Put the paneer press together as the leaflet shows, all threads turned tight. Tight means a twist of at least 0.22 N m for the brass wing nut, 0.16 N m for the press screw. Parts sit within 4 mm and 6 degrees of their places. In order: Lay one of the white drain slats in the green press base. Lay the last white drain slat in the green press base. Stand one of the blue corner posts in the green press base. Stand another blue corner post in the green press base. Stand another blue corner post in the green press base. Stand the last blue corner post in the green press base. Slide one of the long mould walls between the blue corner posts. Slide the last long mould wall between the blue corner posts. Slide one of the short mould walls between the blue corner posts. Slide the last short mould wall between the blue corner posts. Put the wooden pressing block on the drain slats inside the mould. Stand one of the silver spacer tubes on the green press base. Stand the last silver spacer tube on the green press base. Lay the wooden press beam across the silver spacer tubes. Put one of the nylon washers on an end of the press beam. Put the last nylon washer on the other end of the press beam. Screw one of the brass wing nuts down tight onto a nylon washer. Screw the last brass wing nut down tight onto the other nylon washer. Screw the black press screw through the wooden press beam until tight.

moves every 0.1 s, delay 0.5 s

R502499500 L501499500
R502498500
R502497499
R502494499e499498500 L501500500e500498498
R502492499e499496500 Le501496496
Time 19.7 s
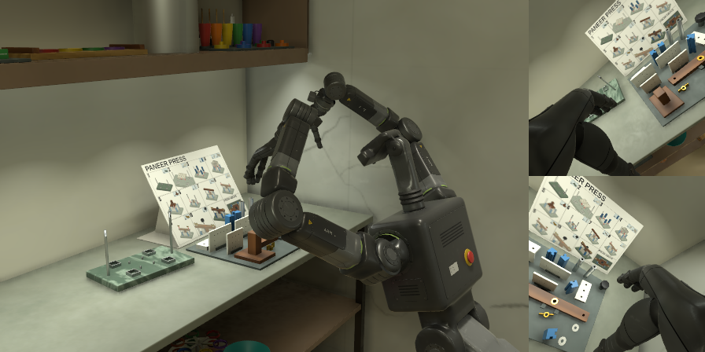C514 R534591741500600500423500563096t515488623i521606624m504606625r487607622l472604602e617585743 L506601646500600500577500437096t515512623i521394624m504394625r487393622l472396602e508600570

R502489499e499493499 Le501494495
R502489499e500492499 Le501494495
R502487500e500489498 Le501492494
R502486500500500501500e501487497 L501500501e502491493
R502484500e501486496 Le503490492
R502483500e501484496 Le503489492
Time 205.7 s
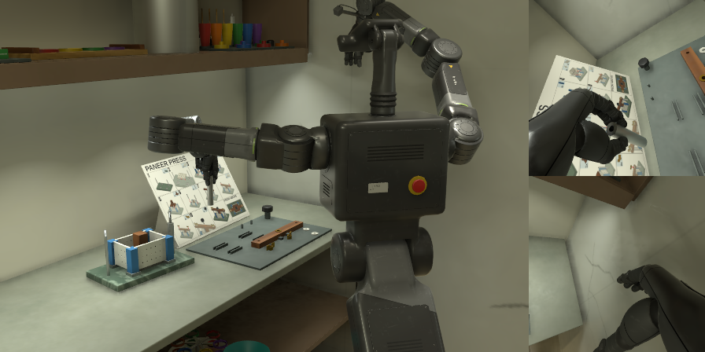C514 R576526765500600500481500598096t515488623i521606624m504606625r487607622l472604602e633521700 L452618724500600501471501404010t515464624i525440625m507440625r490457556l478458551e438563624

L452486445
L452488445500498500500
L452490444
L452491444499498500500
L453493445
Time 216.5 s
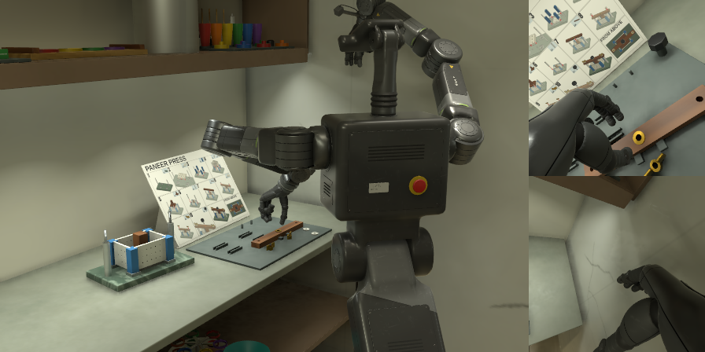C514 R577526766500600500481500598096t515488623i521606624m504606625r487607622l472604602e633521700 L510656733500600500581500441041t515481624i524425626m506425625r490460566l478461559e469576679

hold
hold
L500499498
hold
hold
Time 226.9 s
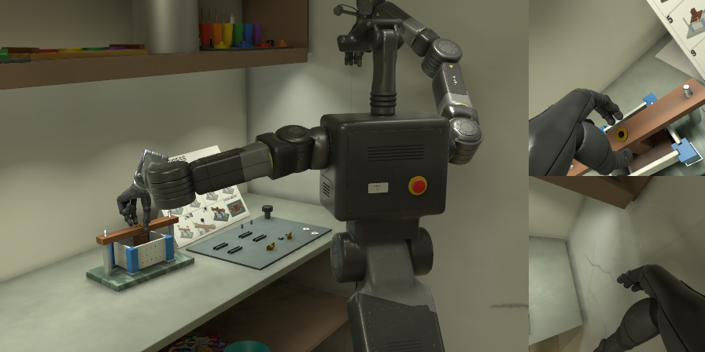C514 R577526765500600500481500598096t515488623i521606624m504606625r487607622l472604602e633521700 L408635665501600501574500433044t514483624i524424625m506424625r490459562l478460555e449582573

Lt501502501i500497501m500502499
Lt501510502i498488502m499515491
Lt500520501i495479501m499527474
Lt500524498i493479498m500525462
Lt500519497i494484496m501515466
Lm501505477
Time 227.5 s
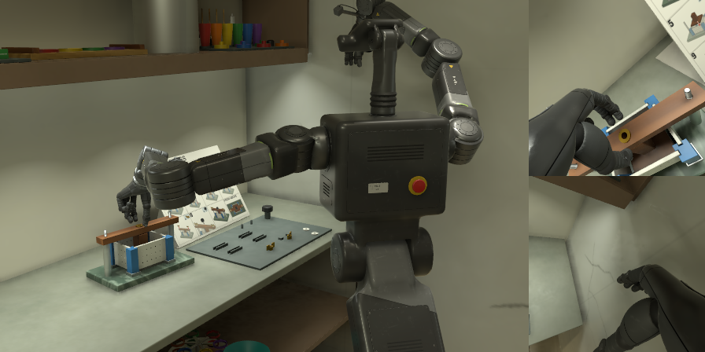C514 R577526765500600500481500598096t515488623i521606624m504606625r487607622l472604602e633521700 L408633665501600501574500433043t514483624i524424625m506425625r490460565l478462559e449582573

Lm501501490
Lm500500495
L502498500t500499500i499502500
L506492502t500493501i499507501
L511485505t500488501i500512501
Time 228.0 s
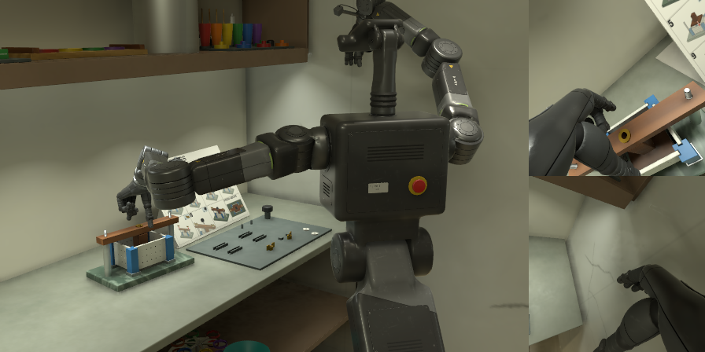C514 R577526765500600500481500598096t515488623i521606624m504606625r487607622l472604602e633521700 L408633665501600501574500433068t515510624i516398625m506456582r490460566l478461559e449582573

L525483512t500487500i500510500
L540486519499499500500t500488495i500506498e493497514
L554493526t500488488i500508490e490496521
L562498531500498500500t501488484i501511482
L567503532t501490487i501510484
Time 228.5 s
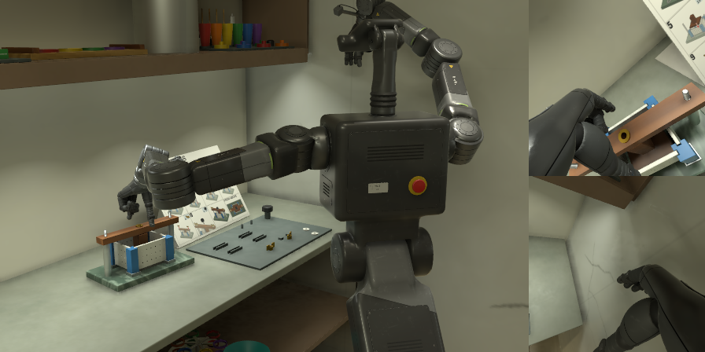C514 R576526765500600500481500598096t515488623i521606624m504606625r487607622l472604602e633521700 L409631666501600501574500433063t515507624i515402626m506456575r490460566l478461559e449582573

L568506533500498500500i501509492
L567508532500498500500i501504499
L568510532500498500500t500497500i500502500
L567512531t500496500i500503499m500501499l501499500
L568513532500498500500t500500501i500502500e504479587
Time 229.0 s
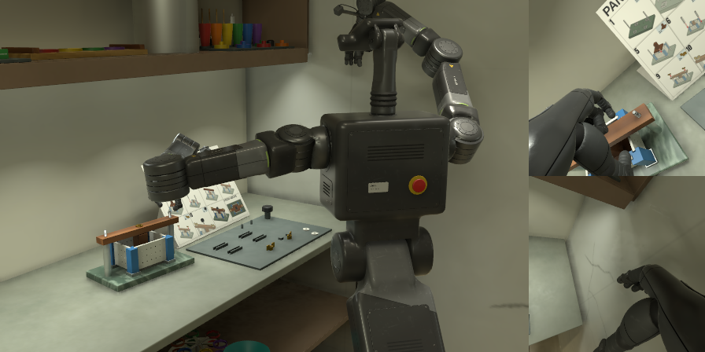C514 R577526765500600500481500598096t515488623i521606624m504606625r487607622l472604602e633521700 L431627678501600500576500435032t516486611i516421612m506456575r490460566l478461559e445580580

L567513532t500501500i500502500e514482590
L568514532500498500500t500495498i501506498m500500498r500500499l500500499e525487592
L568516531t500498500i500500499m500500501r500500501l500500501e534496587
L567516530500498500500i500498500r500500501l500500501e543502580
L566518530e547508571
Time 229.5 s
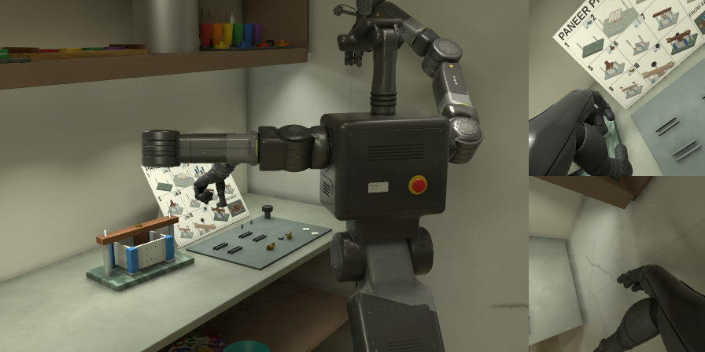C514 R576526765500600500481500598096t515488623i521606624m504606625r487607622l472604602e633521700 L462633695500600500577500436022t516479607i517427607m506456574r490460566l479461559e437569611

L566518530501499500500i500499501e555512565
L566520530501499500500e557517556
L565521529500498500500e559518548
L564523529e561522540
L563525529500499499500e563524533
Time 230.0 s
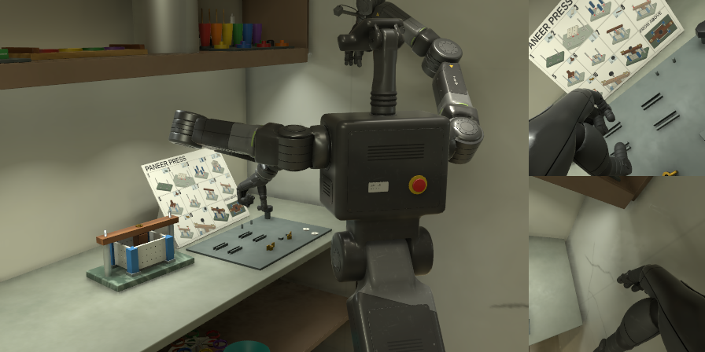C514 R577526766500600500481500598096t515488623i521606624m504606625r487607622l472604602e633521700 L494641712500600500579500439020t516478607i517428607m506457574r490460566l479461560e449565655

L556525525501499500500e558525524
L548525521501499500500e551523516
L534523515
L521520510
L508513504
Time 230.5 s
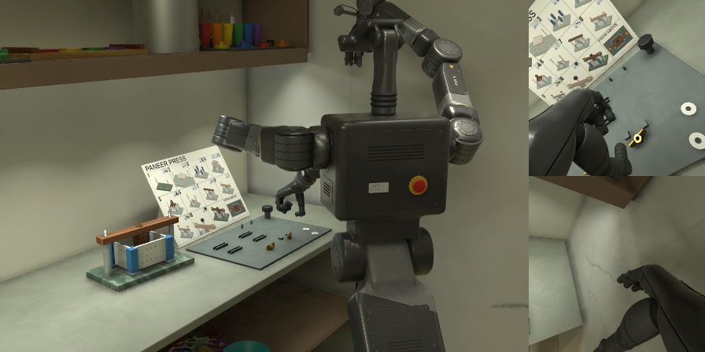C514 R577526766500600500481500598096t515488623i521606624m504606625r487607622l472604602e633521700 L524652728500600499581500441021t516478607i517428608m506457575r490459566l479461560e476573683

hold
hold
hold
L500499499
hold
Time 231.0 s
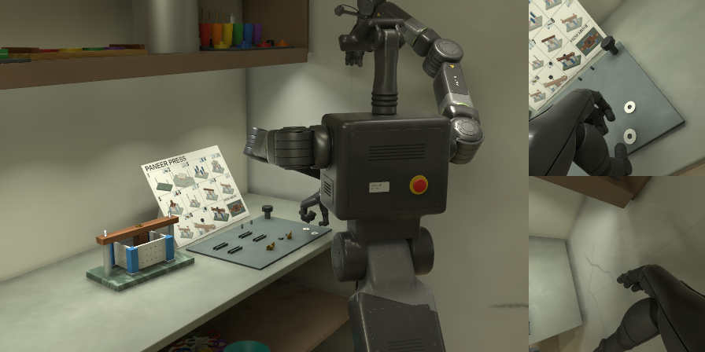C514 R577526766500600500481500598096t515488623i521606624m504606625r487607622l472604602e633521700 L543664738499600499582500442021t516478607i517428608m506457575r490459566l479461560e498583692

hold
L499499498
hold
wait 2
L499507499
L499515500
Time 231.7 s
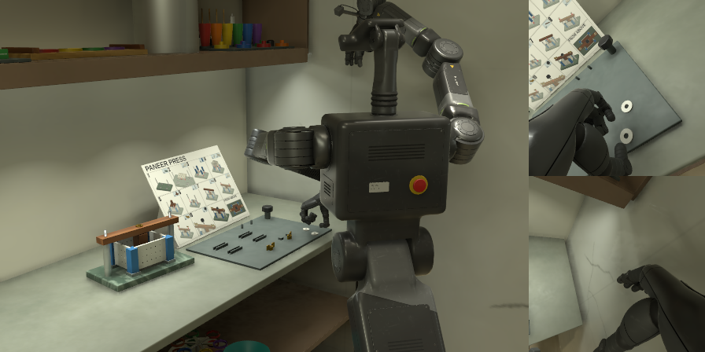C514 R577526766500600500481500598096t515488623i521606624m504606625r487607622l472604602e633521700 L543665738500600500582500442021t516478607i517428608m506457575r490459566l479461560e499584692

L499520499
L499516499
L499510499
hold
hold
Lt501497499i500502500
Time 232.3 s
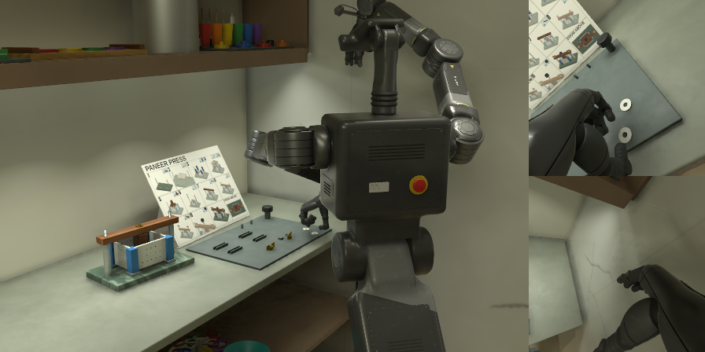C514 R577526766500600500481500598096t515488623i521606624m504606625r487607622l472604602e633521700 L542668738500600500582500442021t516478607i517428608m506457575r490459566l479461560e499586692

Lt501491500i501508501
Lt501488500i501512501
Li501511501
Lt500497500i500501500
Lt500504498i501502498m500500499r500500499l500500499
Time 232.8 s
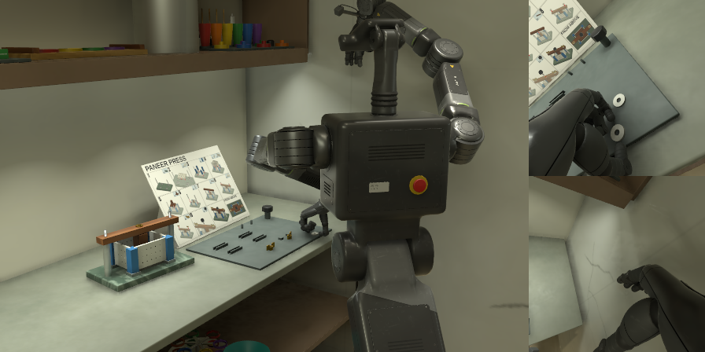C514 R577526765500600500481500598096t515488623i521606624m504606625r487607622l472604602e633521700 L542672738500600500582500442020t516478607i517428607m506457575r490459566l479461560e500589691

Lt500502498i501504497m500500497r500500497l500500497
Ll501500497
Lt500497499i500504499m500500497r500500497
Lm500500497r500500497l501499498
Lm500500497l500500498
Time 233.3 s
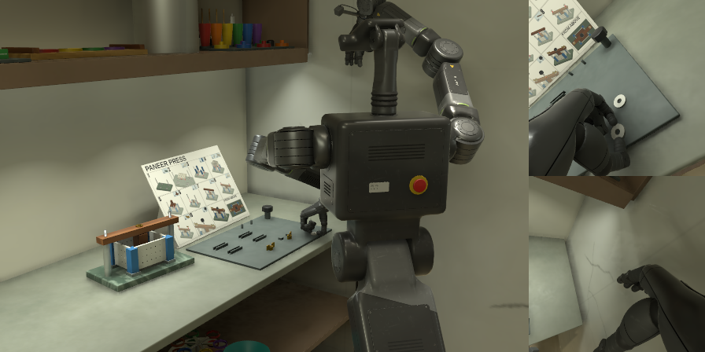C514 R577526765500600500481500598096t515488623i521606624m504606625r487607622l472604602e633521700 L542672738500600500582500442009t517470607i518436609m506457574r490459566l479461560e500589691

L500500499m500500497r500500497l500500498
L498496498m500500497l500500498
L495487497t501499499m500500497r500499497l500499498e493489501
L486478494e482482500
L474471490t501497499i501505499m500499498l500499498e468477496
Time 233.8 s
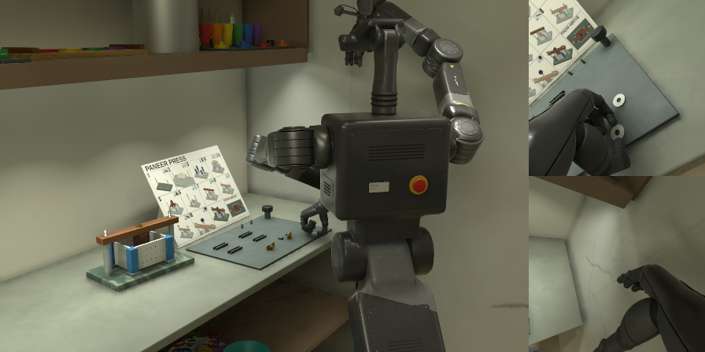C514 R577526765500600500481500598096t515488623i521606624m504606625r487607622l472604602e633521700 L542672738500600500582500442009t517472606i518437608m506457570r490460562l479460556e500589691

L461470484500501500500t500498499i501503499m500499499r500499499l500500499e455475490
L450468480500502500500t499499499m500499501r500499501l500500501e446473483
L443469477m500500502e442473476
L440470476500502500500m500500502r500500502l501500502e441474469
L440472476t500498499i500504498e443477463
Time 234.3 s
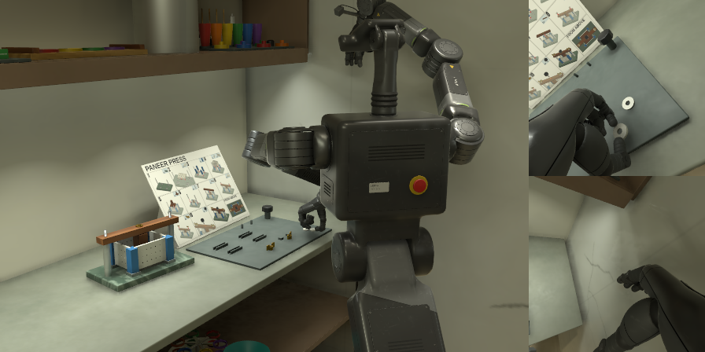C514 R577526766500600500481500598096t515488623i521606624m504606625r487607622l472604602e633521700 L539667737500600500581500442008t518471606i518438607m506457565r490459558l478459553e497586691

L439474475499502500500l501500500e444477456
L439475475t500497499i500505498m500500499r500500499l500500499e446481449
L438476475500502500500i501505498r500500498e451485444
L438477475m500500498l500500499e456489437
L437478475500502501500e460492431
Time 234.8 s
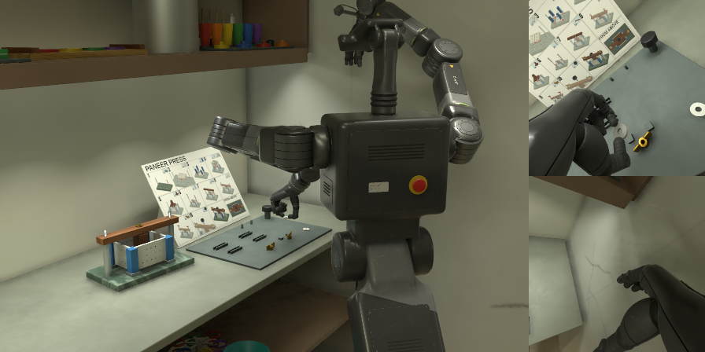C514 R577526765500600500481500598096t515488623i521606624m504606625r487607622l472604602e633521700 L514652725500600501580500440009t517471606i518438608m506456567r490458560l479459554e472573681

L437479475r500499499l500499499e466497427
L437480475500502500500
L437482474500502500500
L437483474
L436484474500501501500
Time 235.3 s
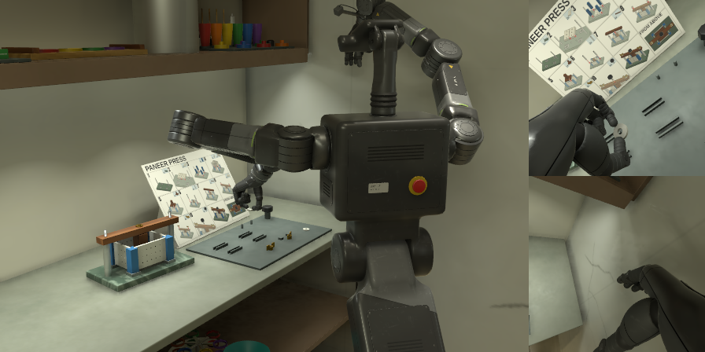C514 R577526765500600500481500598096t515488623i521606624m504606625r487607622l472604602e633521700 L485641712500600500578500438008t518470607i518438608m506456565r490458558l478459553e448564654

L437487474499502501500
L442491476
L448496479500502500500
L460502483e507514471
L474508489
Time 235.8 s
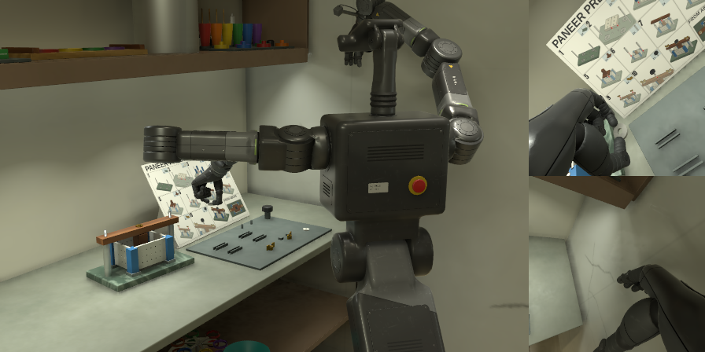C514 R576526765500600500481500598096t515488623i521606624m504606625r487607622l472604602e633521700 L454632698500600500576500435008t518470607i518438608m506456565r490457558l478458552e437567616

L486508494
Lt500499499i501504498
L500501499500500501500t500500499m500500501r500501501l501501501
Lm500500502r500501502l501501502
L502499500m500500503
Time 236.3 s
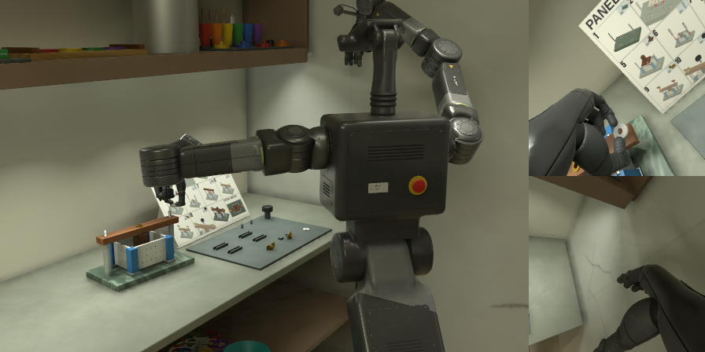C514 R576526765500600500481500598096t515488623i521606624m504606625r487607622l472604602e633521700 L429630687501600500574499433008t518470607i518438608m506456565r490457558l478458552e440575592

hold
hold
hold
L502498501
hold
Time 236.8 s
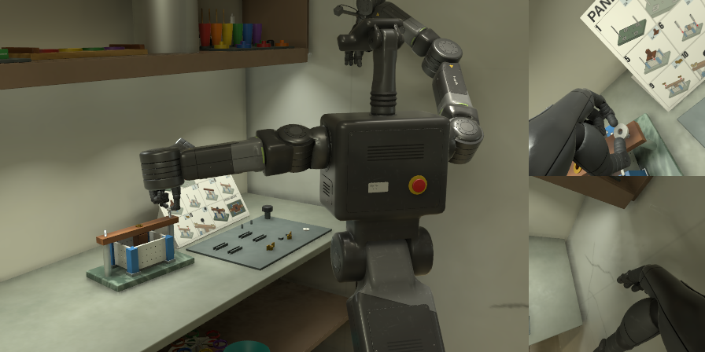C514 R577526765500600500481500598096t515488623i521606624m504606625r487607622l472604602e633521700 L427633686500600500574500433009t518471607i518439608m506456566r490458559l479459554e441577590

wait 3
L499499498
L497500497501500500500
L497502497
L499504498
L501505499
L501506500
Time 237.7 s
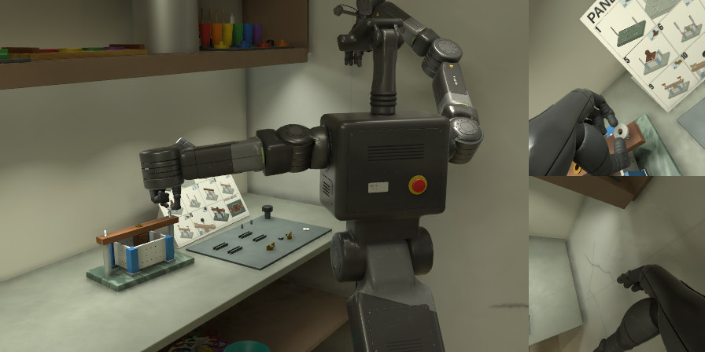C514 R577526765500600500481500598096t515488623i521606624m504606625r487607622l472604602e633521700 L427632686500600500574500433009t518471607i518439608m506456568r490458560l479459554e441576591

L501505501
L501505500
L501505500
L501505499
L501505500
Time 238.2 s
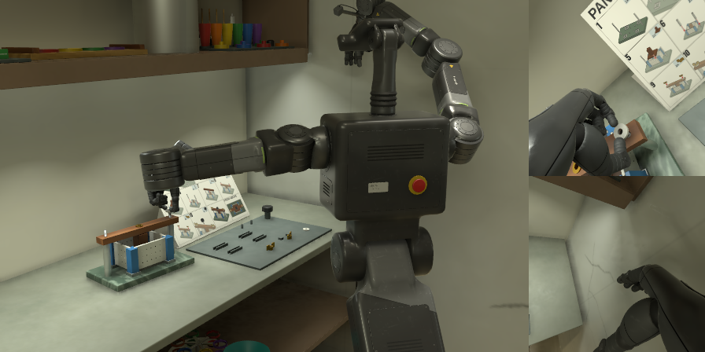C514 R576526765500600500481500598096t515488623i521606624m504606625r487607622l472604602e633521700 L426634685500600501574501433009t518471607i518439608m506456568r490458560l479459554e441577589

L501505499
hold
hold
hold
Li500502499
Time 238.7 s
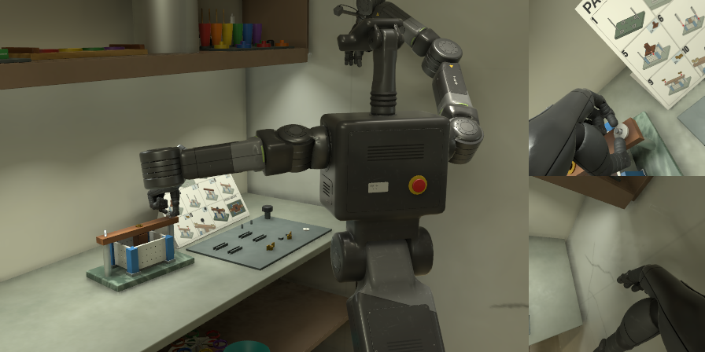C514 R577526765500600500481500598096t515488623i521606624m504606625r487607622l472604602e633521700 L426637686500600501574501433009t518471607i518439608m506456568r490458560l479459554e441576590

L501499500t500499500i500501500
Lt500501500i500499500
Lt500502500i500498500
Lt500503501i500497500
Lt499505500i499494500m500500501r500500501l500500501
Lt499505500i499492500m500501504r500501503l500500502
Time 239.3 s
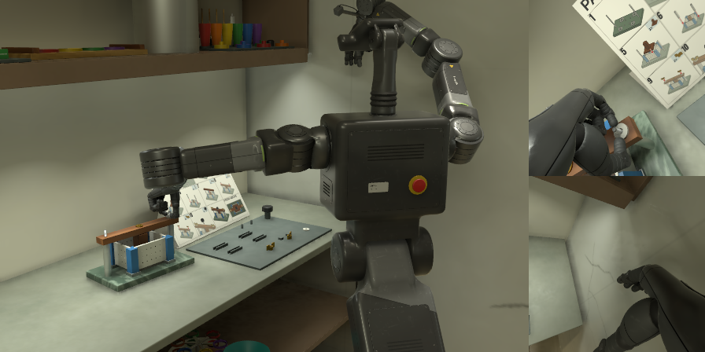C514 R577526765500600500481500598096t515488623i521606624m504606625r487607622l472604602e633521700 L426639686500600501574501433009t518471607i518439608m506456568r490458560l479459554e441576590

L502497500t499503499i499494500m500501505r500502503
L508492503m500500504r500502503l500500502
L516488507t500501500i500498500r500500502
L530489515500499500500t500501500i500499500m500500501r500500502l500500502
L543496522m500500501
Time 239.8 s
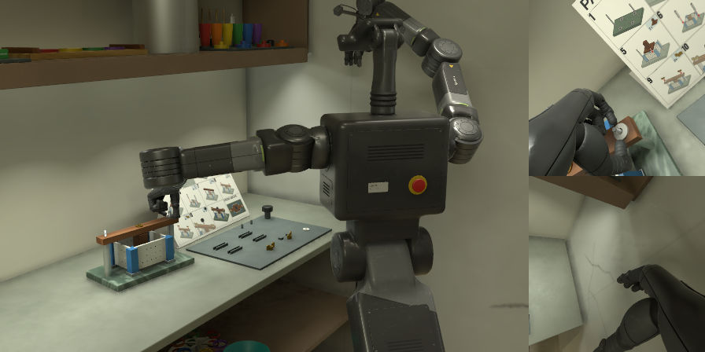C514 R576526765500600500481500598096t515488623i521606624m504606625r487607622l472604602e633521700 L426639686500600501574501433016t517475607i518434608m506456568r490458560l479459555e441576590

L555502528500498500500r500500502
L562508532500498500500l501501502
L565512533500498500500
L566514533500498500500l500501501
L566514533500498500500
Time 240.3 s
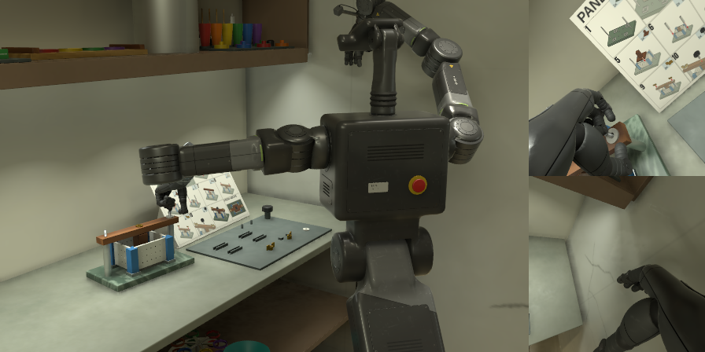C514 R576526765500600500481500598096t515488623i521606624m504606625r487607622l472604602e633521700 L433635690500600501575501434021t517478606i517428608m506457573r490460565l478460558e440575594

L566515533500498500500
L566516532500498500500
L565517531500498500500e539506571
L565518532500498500500e546509567
L565518532e551512561
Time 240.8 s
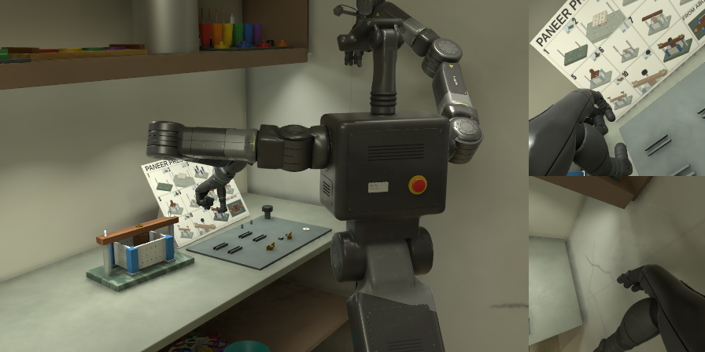C514 R577526766500600500481500598096t515488623i521606624m504606625r487607622l472604602e633521700 L462641707500600501577501436021t517478606i517428608m506456574r490460566l479461560e438567625

L565518532500498500500e555517554
L564519531e557520546
L565519532500498499500e562521541
L562519530e560521532
L556517527501499500500e558521525
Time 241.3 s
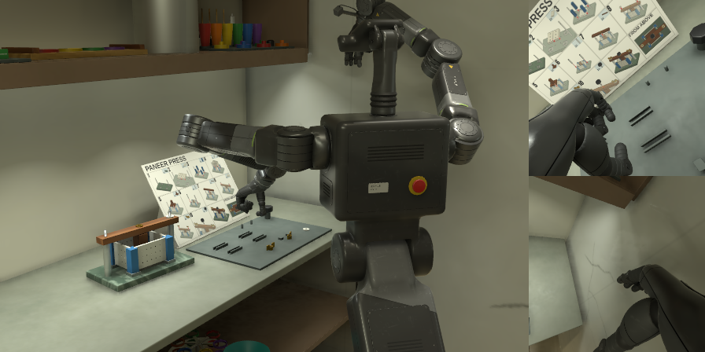C514 R577526766500600500481500598096t515488623i521606624m504606625r487607622l472604602e633521700 L492650725499600500579501439021t517478606i517428608m506456574r490460566l478461560e453569662

L548515523501499500500e551519517
L536511518e541515511
L525507512e530510507
L513504506
L505501502500500500500
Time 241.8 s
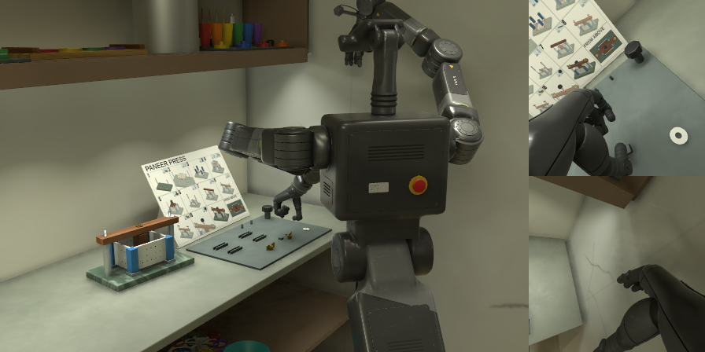C514 R577526766500600500481500598096t515488623i521606624m504606625r487607622l472604602e633521700 L523660742500600499581500441021t517478606i517428608m506456574r490460566l478461560e480578686

hold
hold
hold
hold
L499499499
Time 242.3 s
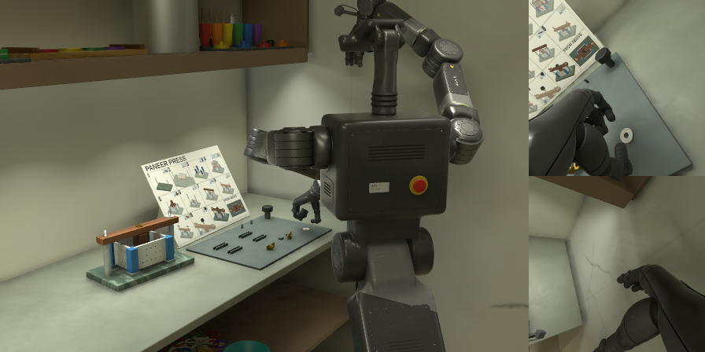C514 R577526766500600500481500598096t515488623i521606624m504606625r487607622l472604602e633521700 L536665750500600500581500442021t517478606i517428608m506456574r490460566l478461560e498584692

L498499498
hold
L498499499
hold
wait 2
L500507498
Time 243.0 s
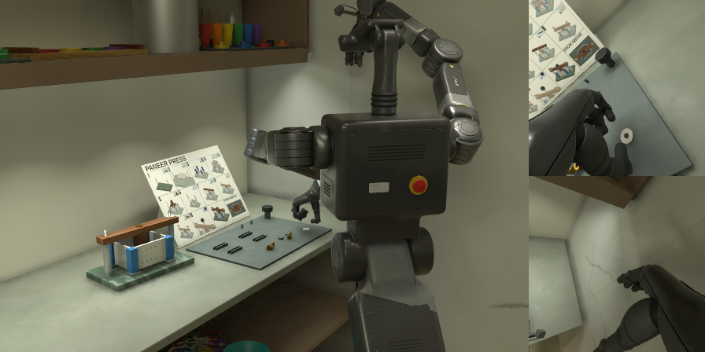C514 R577526766500600500481500598096t515488623i521606624m504606625r487607622l472604602e633521700 L536665749500600499581500442021t517478606i517428608m506456574r490460566l478461560e498584692

L500515498
L500520498
L500516499
L500509499
L500503499
hold
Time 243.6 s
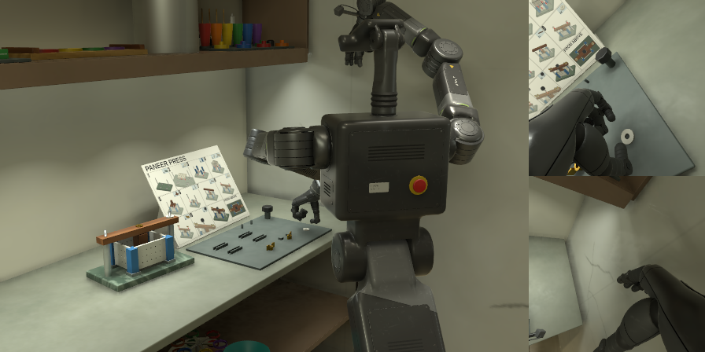C514 R577526766500600500481500598096t515488623i521606624m504606625r487607622l472604602e633521700 L536665750500600500581500442021t517478606i517428608m506456574r490460566l478461560e498585692

Lt500494500i500505500
Lt501489500i501511500
Lt501489500i501512500
Lt501492500i501505500
Lt500501500i500501500
